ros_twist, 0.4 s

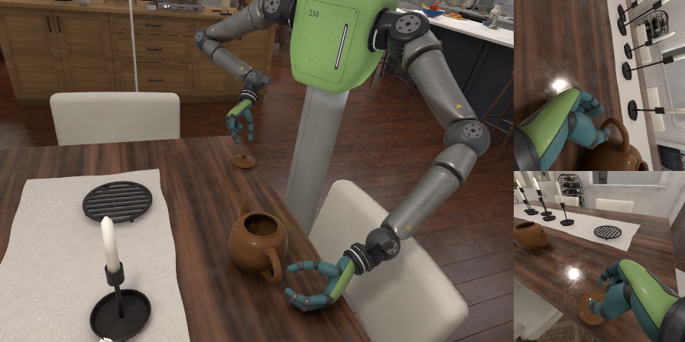R 310 -121 95, 20 56 -80, 94 -34 0, 22, tips 15 21 124, 15 72 125, 6 43 74, -10 41 66, -21 39 60. L 666 327 62, 53 -85 -7, -68 -47 56, 32, tips 15 -23 124, 21 -70 125, 4 -71 125, -13 -71 122, -27 -72 109. Camera 1132 517 640, -69 -48 -54, -62 77 12

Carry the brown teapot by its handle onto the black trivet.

right_twist: {linear: {x: 0.000, y: 0.000, z: 0.000}, angular: {x: 0.00, y: 0.00, z: 0.00}}
right_gripper: {position: 0.022}
right_thumb: {thumb_x: 0.000, thumb_y: 0.000, thumb_z: 0.000}
right_index: {index_x: 0.000, index_y: 0.000, index_z: 0.000}
right_middle: {middle_x: 0.000, middle_y: 0.000, middle_z: 0.000}
right_ring: {ring_x: 0.000, ring_y: 0.000, ring_z: 0.000}
right_little: {little_x: 0.000, little_y: 0.000, little_z: 0.000}
left_twist: {linear: {x: 0.032, y: -0.039, z: -0.004}, angular: {x: 0.00, y: 0.00, z: 0.00}}
left_gripper: {position: 0.032}
left_thumb: {thumb_x: 0.000, thumb_y: 0.000, thumb_z: 0.000}
left_index: {index_x: 0.000, index_y: 0.000, index_z: 0.000}
left_middle: {middle_x: 0.000, middle_y: 0.000, middle_z: 0.000}
left_ring: {ring_x: 0.000, ring_y: 0.000, ring_z: 0.000}
left_little: {little_x: 0.000, little_y: 0.000, little_z: 0.000}
